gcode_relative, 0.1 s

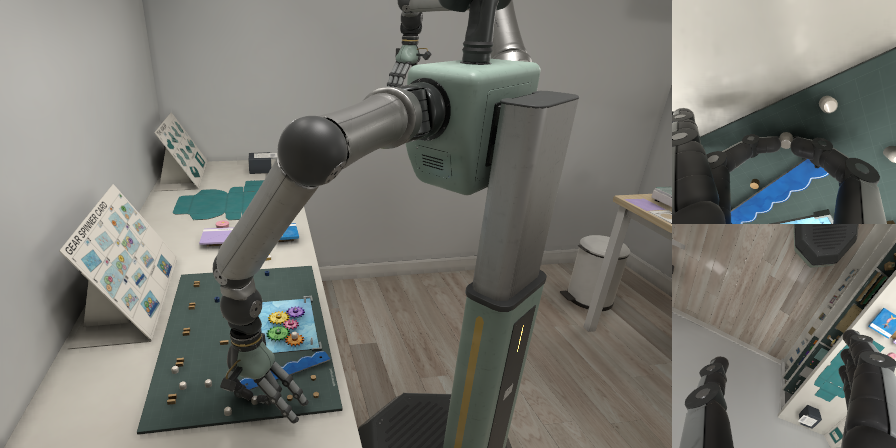R 557 -403 487, 0 0 -100, 0 100 0, 126, tips 0 -75 145, 23 74 147, 0 74 147, -23 74 147. L 91 619 14, -7 -2 -100, 90 42 -7, 9, tips 0 16 129, 23 -98 133, 0 -11 130, -23 -98 133. Base. Camera -521 987 744, 65 -63 -42, -69 -72 1

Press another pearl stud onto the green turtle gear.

T2 G91 G1 X3.1 Y-3.5 Z11.0 A0.0 B0.1 C1.4 S0.0
T2 M100 (thumb) 0.0 -1.8 -0.2
T2 M100 (index) 0.0 1.8 1.5
T2 M100 (middle) 0.0 1.5 0.0
T2 M100 (ring) 0.0 2.3 1.5
